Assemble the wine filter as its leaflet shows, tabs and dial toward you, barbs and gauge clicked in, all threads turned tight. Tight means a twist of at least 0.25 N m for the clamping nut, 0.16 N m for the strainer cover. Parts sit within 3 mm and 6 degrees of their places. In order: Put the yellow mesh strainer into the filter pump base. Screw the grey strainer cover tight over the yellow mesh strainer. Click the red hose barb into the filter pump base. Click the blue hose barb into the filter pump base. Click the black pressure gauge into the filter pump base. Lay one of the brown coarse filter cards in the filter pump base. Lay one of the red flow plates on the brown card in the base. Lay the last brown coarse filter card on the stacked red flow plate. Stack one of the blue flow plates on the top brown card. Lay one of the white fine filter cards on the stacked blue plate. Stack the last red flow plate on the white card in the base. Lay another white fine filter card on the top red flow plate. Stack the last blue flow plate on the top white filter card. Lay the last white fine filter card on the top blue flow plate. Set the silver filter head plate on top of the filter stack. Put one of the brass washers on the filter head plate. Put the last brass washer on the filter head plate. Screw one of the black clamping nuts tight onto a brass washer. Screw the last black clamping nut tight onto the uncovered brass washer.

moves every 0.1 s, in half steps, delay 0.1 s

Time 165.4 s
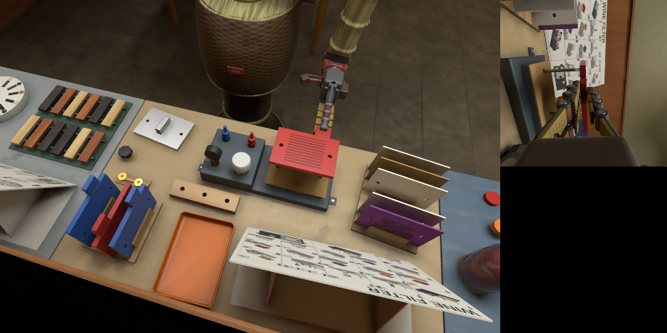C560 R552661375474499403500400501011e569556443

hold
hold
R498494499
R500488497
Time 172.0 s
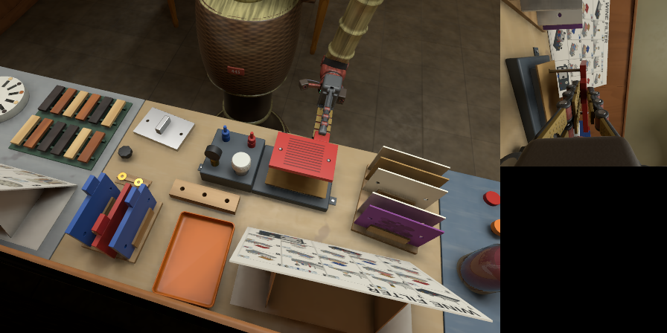C560 R552664374474500403500400500011e570559441

hold
hold
hold
R500494503
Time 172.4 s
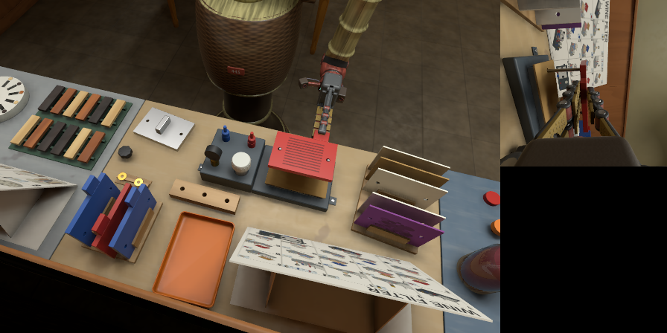C560 R551663374474500403499400500011e569558441

R504496505
R504500505
R502504504
R499508502
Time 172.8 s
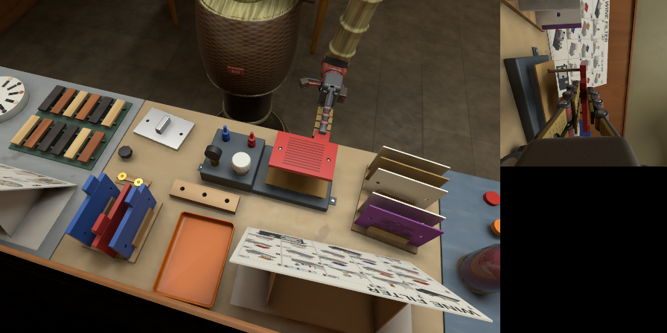C560 R552664375474500403500400500011e570559442

R499508502
R499504502
hold
R498496503
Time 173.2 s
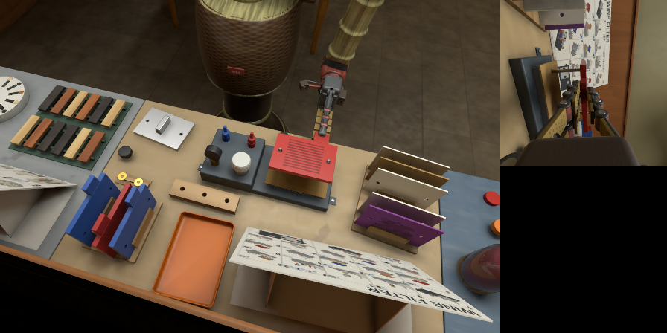C560 R552666374474500403500400500011e571561441

hold
R499500502
R499520502500500500500
R499542502
R500558503502498501500
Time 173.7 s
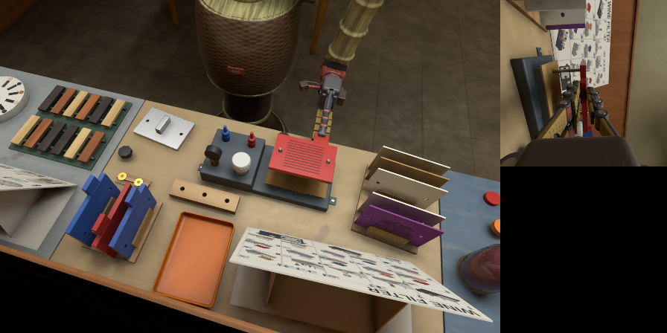C560 R552667374474500404500400500011e571562441

R500558503
R498548503
R498534503
R498516503501500498500
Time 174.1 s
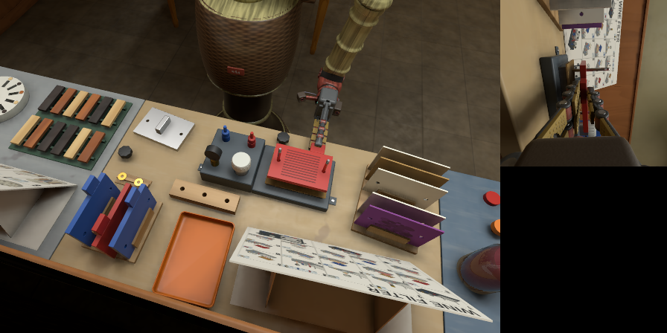C560 R552679375474501403500400499011e573574439

hold
R499496502500500500500
hold
R499496502500500500510
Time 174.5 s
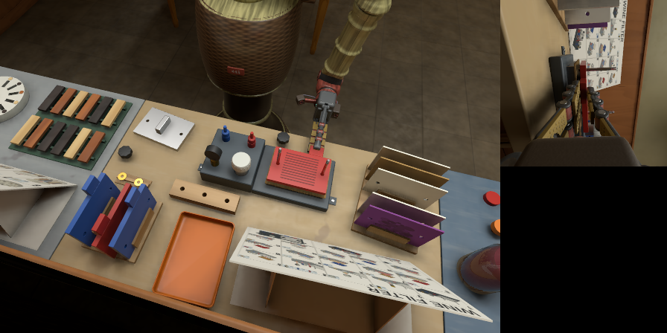C560 R552682375474502403499400498011e573576439

R499496502500500500508
hold
hold
hold
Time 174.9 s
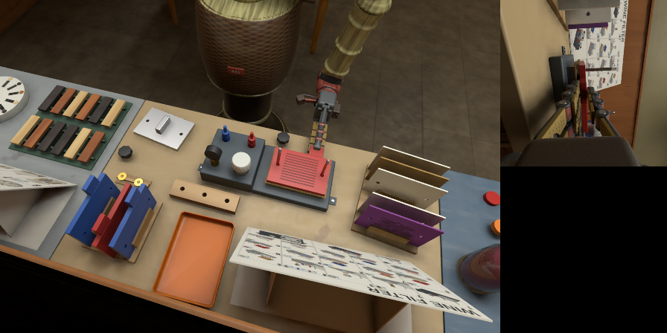C560 R552682374474502403499400498015e573575439

hold
R500496507
R504496522
R509494539
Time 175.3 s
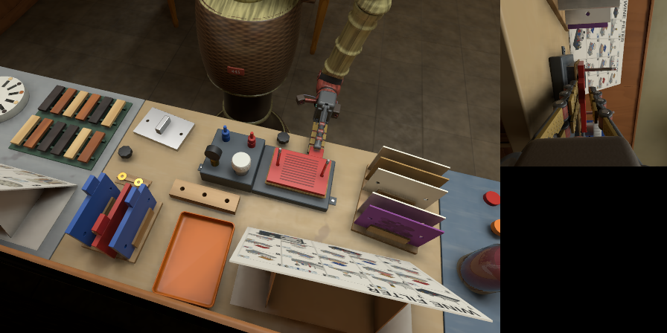C560 R552682375474502403499400498019e573576439

R516484546510500497500
R521472542521500491500
R530454531538496481500
R536442518551492473500
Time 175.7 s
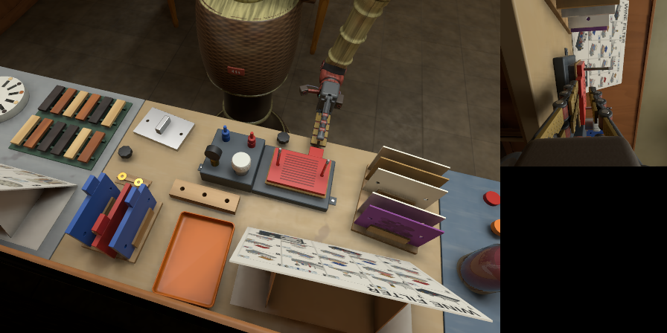C560 R555680382475509404497400491019e577568447

R540432499558490467500
R540430482558488463500
R543428457556484459500
R545424436555482458500
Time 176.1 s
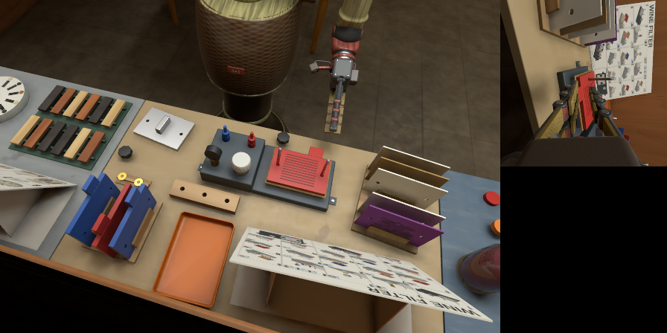C560 R563668383487548413479413455019e561531452

R546422415552482458500
R548424402551482463500
R551432401555484468500
R555442409559486473500
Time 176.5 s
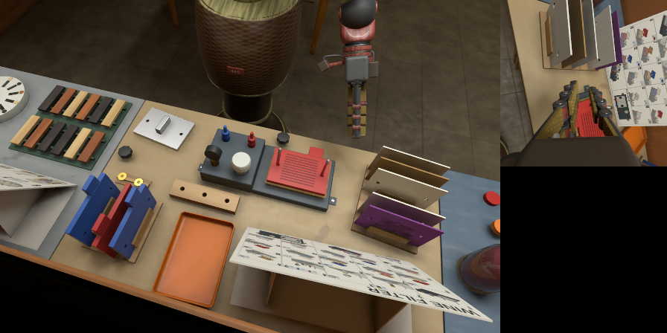C560 R573655367514576436465443425019e535508450

R558456429558490480500e495494418
R558472446556492491500e510524421
R553476457553496501500
R566486473546500515500
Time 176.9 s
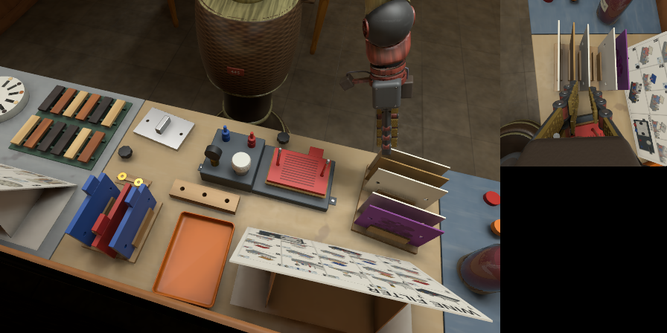C560 R585647352528592471466482408019e532506437

R578496477538506529500
R579508482525508537500
R566516490512508535500
R542526500503504524500
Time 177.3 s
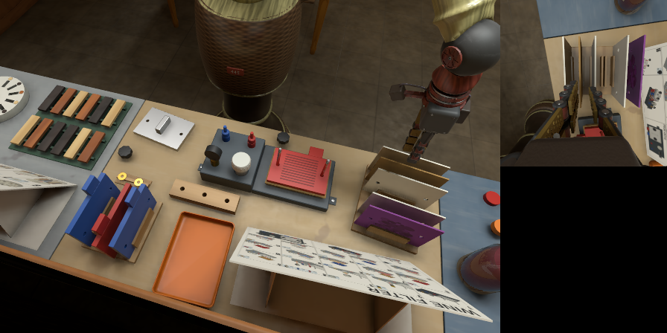C560 R599646346511599498464502407019e545520424

R518532503500502510500
R500526503
R498512503501500498500
R500500503
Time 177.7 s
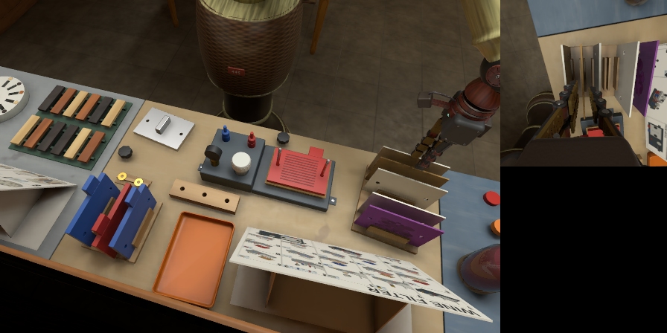C560 R605653345499600500462499408019e553529421

hold
hold
hold
hold
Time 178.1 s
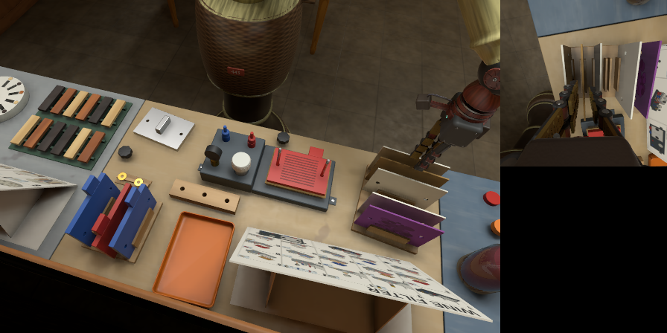C560 R605653346499600500462500408019e553529421

R496514502
R497532500
R496542502
R499534502
